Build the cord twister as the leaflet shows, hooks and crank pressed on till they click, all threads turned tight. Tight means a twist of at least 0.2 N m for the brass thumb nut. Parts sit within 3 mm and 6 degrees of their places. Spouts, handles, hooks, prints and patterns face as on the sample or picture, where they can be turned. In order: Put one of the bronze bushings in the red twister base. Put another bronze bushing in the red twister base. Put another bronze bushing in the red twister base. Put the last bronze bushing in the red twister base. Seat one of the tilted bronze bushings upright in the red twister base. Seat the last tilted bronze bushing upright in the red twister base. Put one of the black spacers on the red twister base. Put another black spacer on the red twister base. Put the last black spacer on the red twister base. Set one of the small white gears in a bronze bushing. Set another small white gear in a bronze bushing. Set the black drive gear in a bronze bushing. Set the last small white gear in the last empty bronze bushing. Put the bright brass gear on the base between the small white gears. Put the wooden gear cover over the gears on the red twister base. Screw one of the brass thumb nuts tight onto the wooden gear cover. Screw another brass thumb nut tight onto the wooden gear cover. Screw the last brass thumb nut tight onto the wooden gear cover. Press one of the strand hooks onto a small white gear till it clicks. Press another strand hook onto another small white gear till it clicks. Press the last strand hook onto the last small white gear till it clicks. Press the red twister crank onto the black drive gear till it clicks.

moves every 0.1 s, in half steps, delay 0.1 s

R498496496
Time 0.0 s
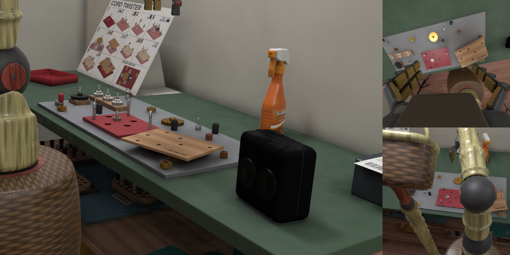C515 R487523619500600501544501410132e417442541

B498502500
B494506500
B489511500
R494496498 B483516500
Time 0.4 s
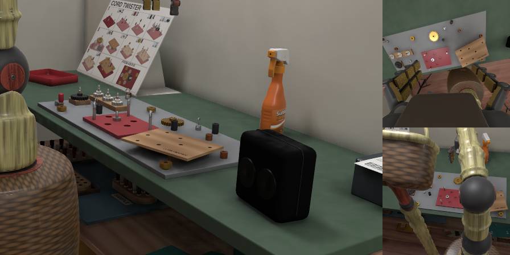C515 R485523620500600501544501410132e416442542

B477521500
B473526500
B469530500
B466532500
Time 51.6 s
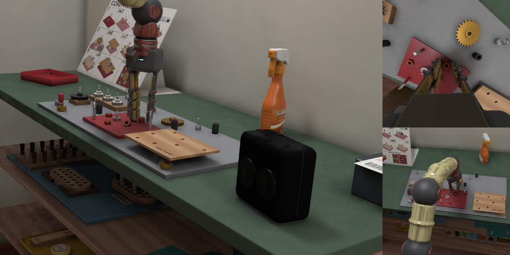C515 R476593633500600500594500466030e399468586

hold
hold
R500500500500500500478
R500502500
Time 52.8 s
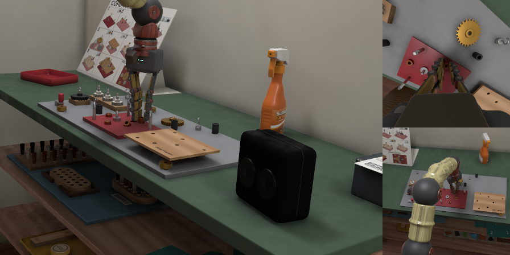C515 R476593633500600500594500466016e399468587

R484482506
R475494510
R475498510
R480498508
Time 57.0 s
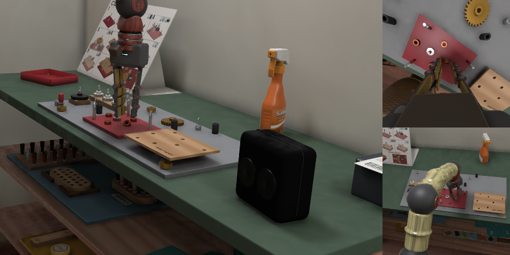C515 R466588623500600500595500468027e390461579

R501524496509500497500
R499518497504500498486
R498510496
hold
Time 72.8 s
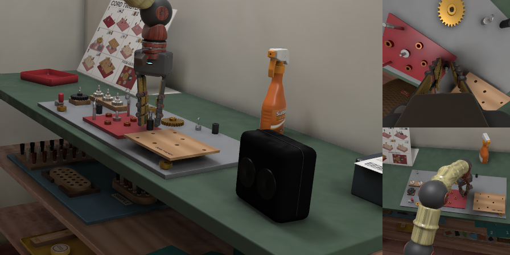C515 R482592617500600500595500468027e401467579

R499468497
R497444501
R491426506
R476432525500500500504
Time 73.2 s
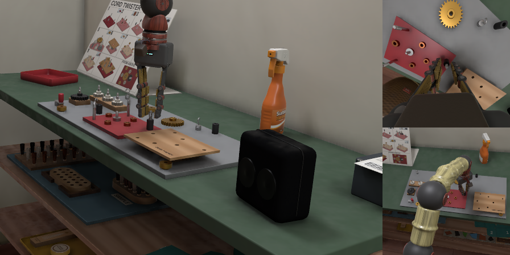C515 R482584617500600500595500468027e399465578

R452458550500498500500
R436484571
R432494577499498502500
R430496576499496502500
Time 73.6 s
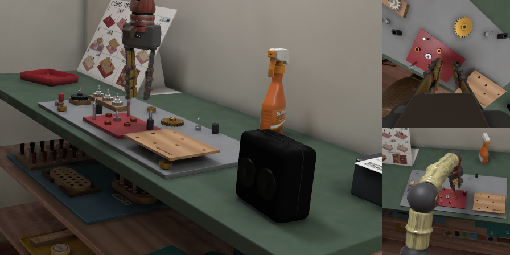C515 R472576629501600500595500469031e391461580

R430498573
R431498572502498501500
R433496573502498501500
R434498571502496501500
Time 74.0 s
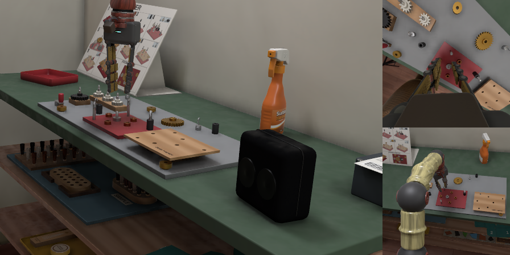C515 R457577646500600499596500471031e385460586

R435506570
R444522559
R461540541
R478548522
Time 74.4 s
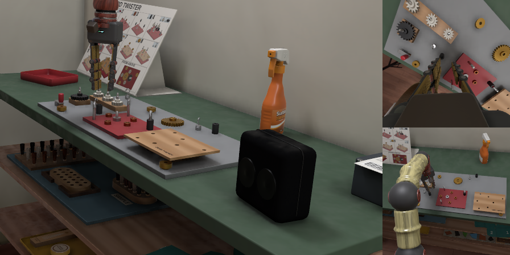C515 R444580661500600499596500472031e381461593

R491542506503498499500
R497524498
R498508496
hold
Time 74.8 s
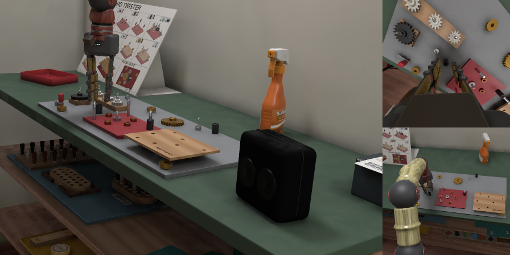C515 R442588663500600500596500473031e382464597

hold
R499510497
R498524496
R498528496
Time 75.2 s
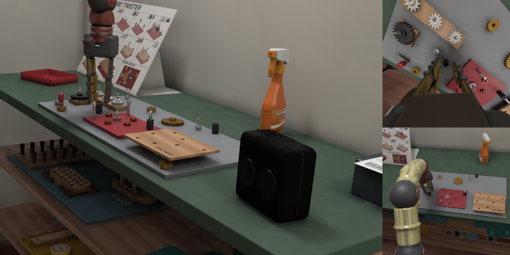C515 R442590663500600500596500473031e382464597

R497520498500500500477
R498510496
R498502496
R499498497
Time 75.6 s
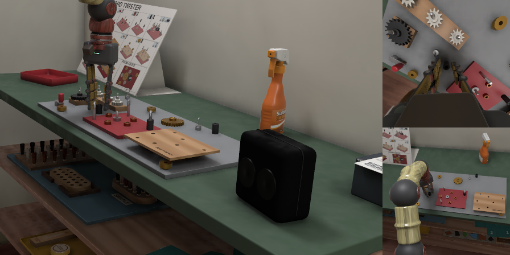C515 R442595663500600500596500473028e384466599

hold
hold
hold
hold
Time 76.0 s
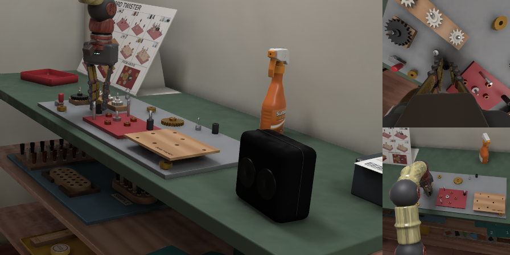C515 R442595663500600500596500473016e384466599

hold
R498480496
R499462497
R501438496
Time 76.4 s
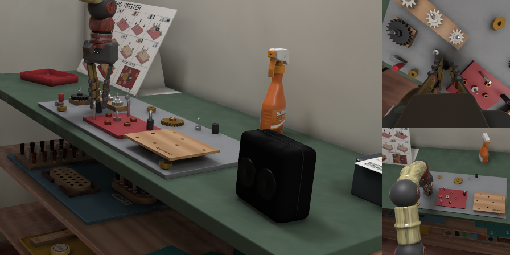C515 R442593664500600500596500473016e383466598

R506424492
R522418486
R539426473
R561450462
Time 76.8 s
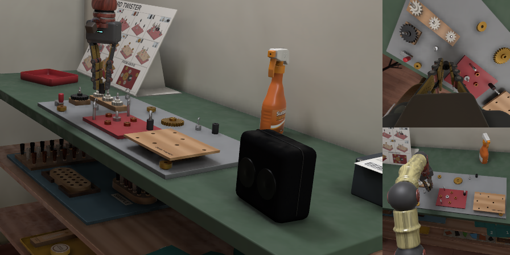C515 R445577661500600500596500473016e380461593

R575474451
R578492451
R568500456
R542512470
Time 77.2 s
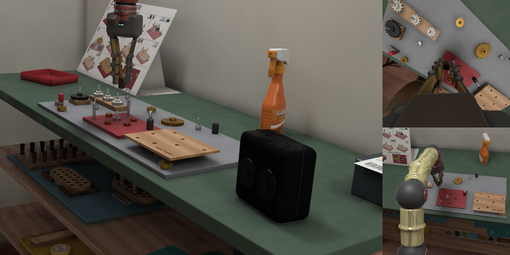C515 R461573652500600500596501473016e386461590

R515520484
R502514494
R497504498500500500500
hold
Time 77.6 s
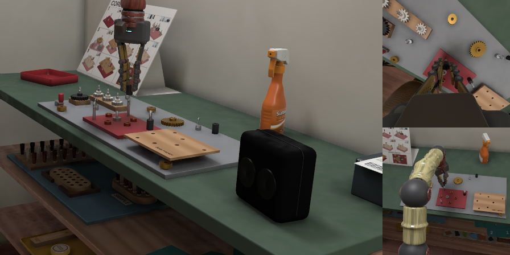C515 R465576649500600500596500473016e390463590

R499496497
R501496496
R499502497
R498506496
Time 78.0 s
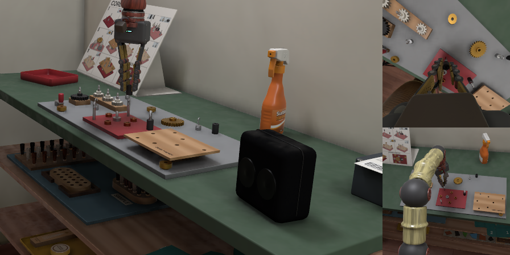C515 R465576649500600500596500473016e390463590

R498508496
R498506496
R499506497
R499506497
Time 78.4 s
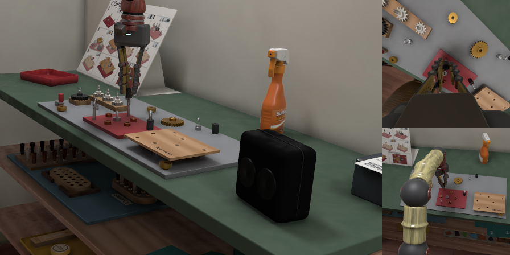C515 R465579649500600500596500473016e390464590

R499508497
R497508498
hold
R498498496
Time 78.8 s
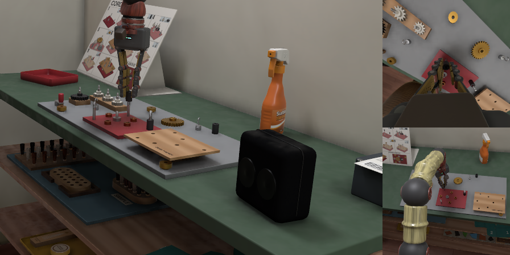C515 R465581649500600500596500473016e391464591

hold
hold
R499512497
R499530497
R499540497
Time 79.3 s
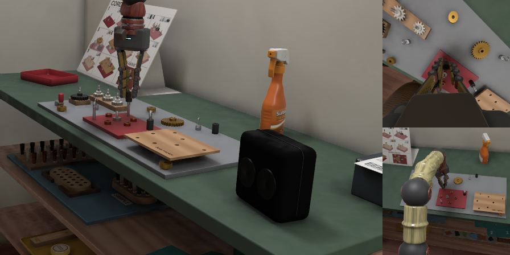C515 R465582649500600500596500473016e391465591

R498538496
R498530496
R498520496
R498508496
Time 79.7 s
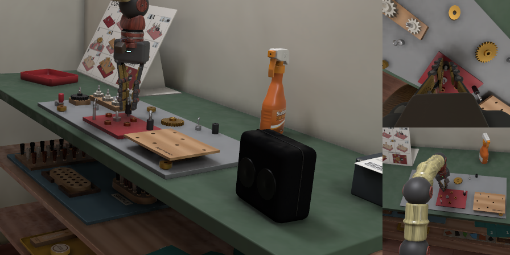C515 R465591649500600500596500473016e394468593

hold
hold
R499498497500500500511
hold
hold
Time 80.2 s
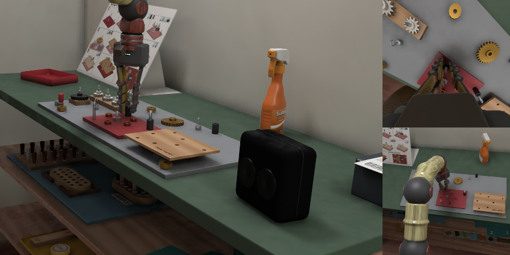C515 R465592649500600500596500473016e394468593

hold
hold
hold
R497484498
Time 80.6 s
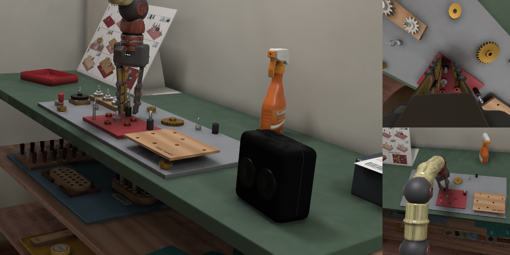C515 R465592649500600500596500473027e394468593

R497464498
R505442496
R514424493
R539432485500502500504
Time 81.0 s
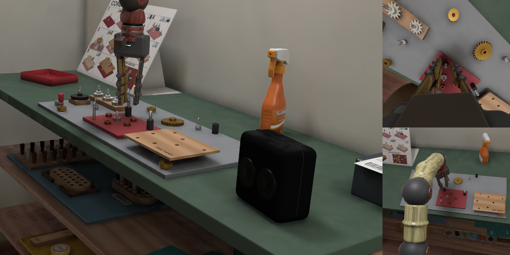C515 R466584649500600500596500473027e392466592

R571460473500504500500
R595486465500506500500
R604498463500506500500
R601498464500506500500
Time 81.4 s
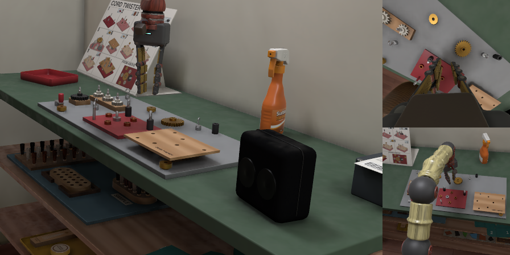C515 R482576644500600500595500470027e398467590

R598496464
R598496464501504498500
R599498463501506498500
R599500463499506497500
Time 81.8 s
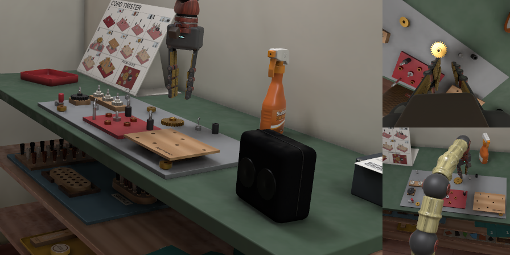C515 R504576636499600501594501467031e412477590

R596506463499506497500
R582520470
R559542477501502498500
R533550486
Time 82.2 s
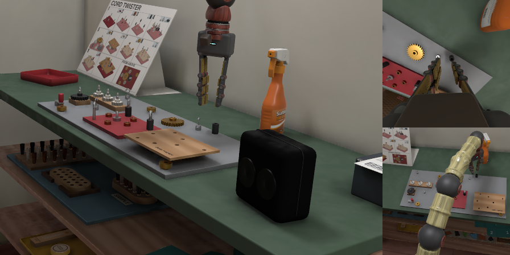C515 R524580630499600500593501464031e427491589

R513544492
R499524497499500497500
R494510498
hold
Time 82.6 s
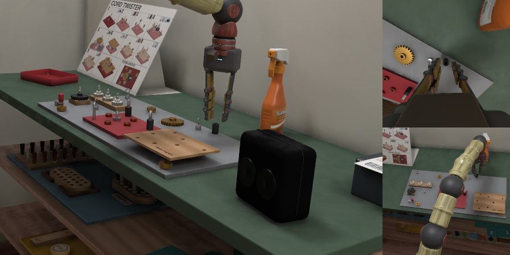C515 R527588628500600500593501463031e431497589

hold
hold
hold
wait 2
R494496498
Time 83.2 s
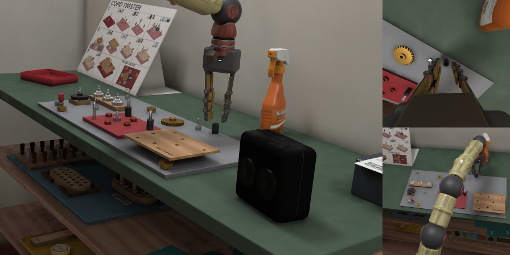C515 R527589629500600500593500463031e431497589

hold
R497496498
hold
R499498497
R499510497
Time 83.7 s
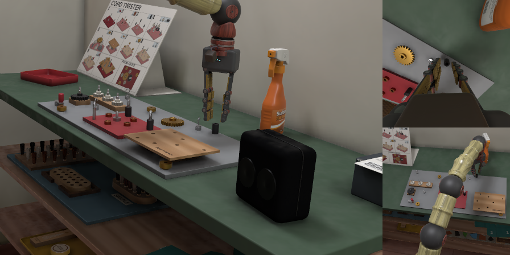C515 R527588629500600500593500463031e431497589

R499522497
R497526498
R497522498500500500477
R498512499
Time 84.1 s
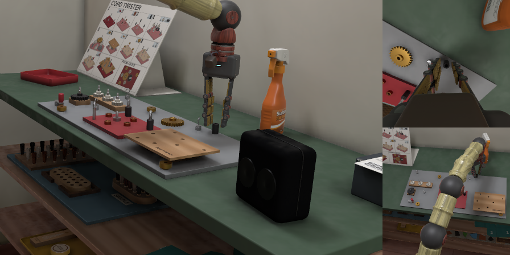C515 R527593629500600500593500463031e432499589

hold
hold
R498496496
hold
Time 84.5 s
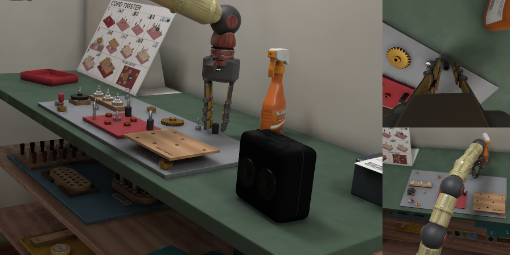C515 R527595629500600500593500463030e432500590

hold
hold
hold
R497480498
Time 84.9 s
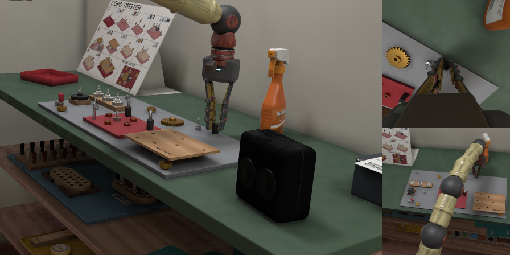C515 R527595629500600500593500463017e432500589

R497460498
R497432498
R491418499
R474412500
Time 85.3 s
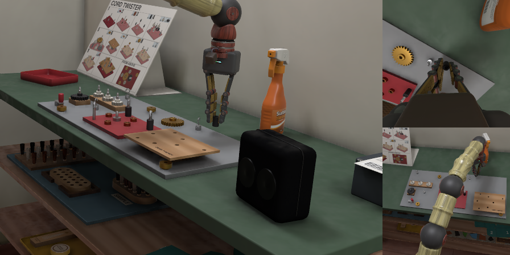C515 R527588629500600500593500463016e431497589

R452422500
R428442500
R407466503
R397486504
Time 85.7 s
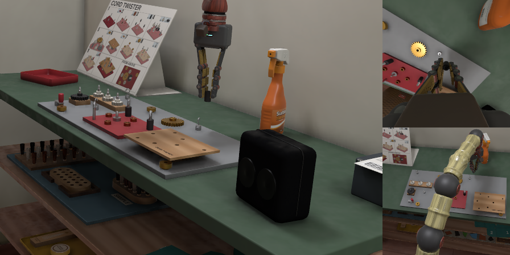C515 R518572629500600500593500463016e421483587

R394494504
R394496504
R394496504
R394496501
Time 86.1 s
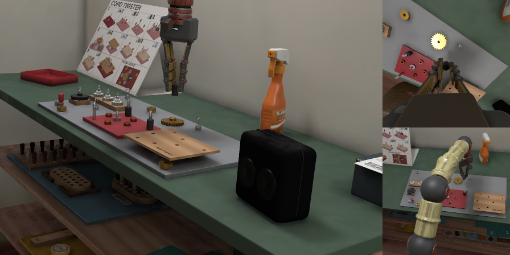C515 R495570631501600500593499463016e405469585

R394496501
R394496501
R395496503
R395496503
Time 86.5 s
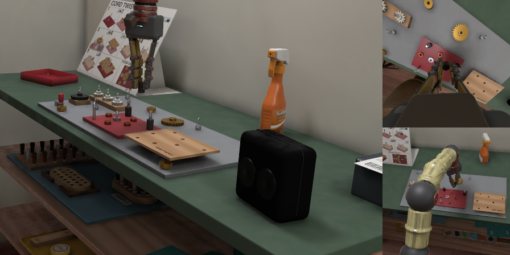C515 R472570632501600500593499463016e389459581

R395496503
R403502501
R418510501
R450522500
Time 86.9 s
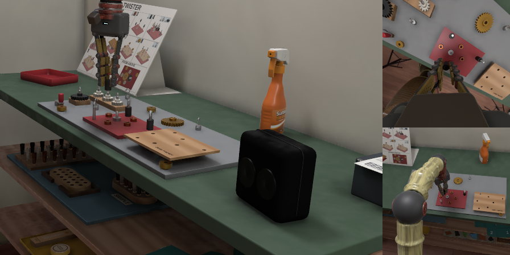C515 R449571633501600500593499463016e375453577

R478526500
R497518498
hold
hold
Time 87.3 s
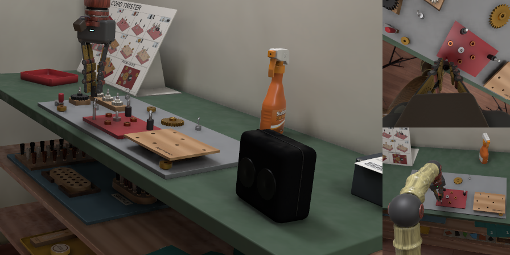C515 R443576634500600500593500463016e373453577

hold
hold
hold
hold
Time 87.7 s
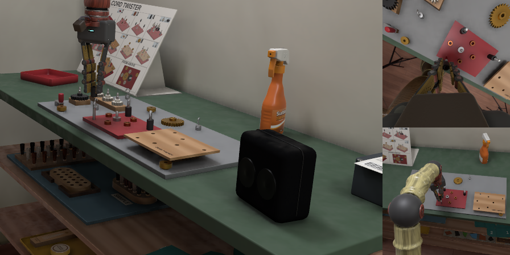C515 R442576633500600500593500463016e373453577

hold
R499496497
R499496497
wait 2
R499500497
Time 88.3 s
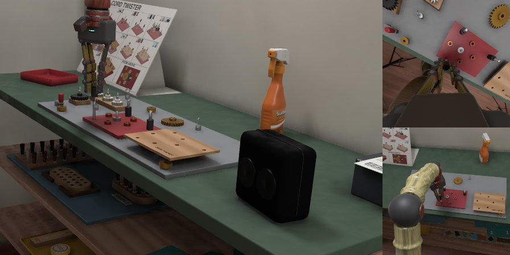C515 R443576633500600500593500463016e373453577

R499504497
R501506496
R501508496
R498508496
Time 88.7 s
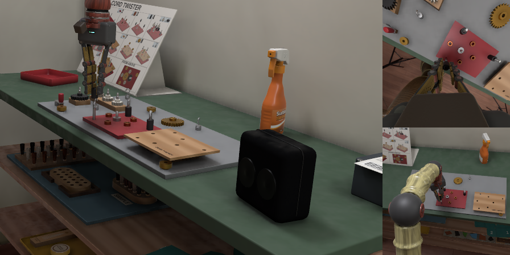C515 R443577633500600500593500463016e373454577

R497508498
R499508497
R499508497
R499506497
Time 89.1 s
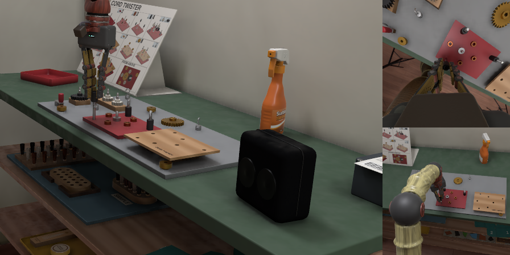C515 R443580633500600500593500463016e374454578

R498500496
hold
hold
hold
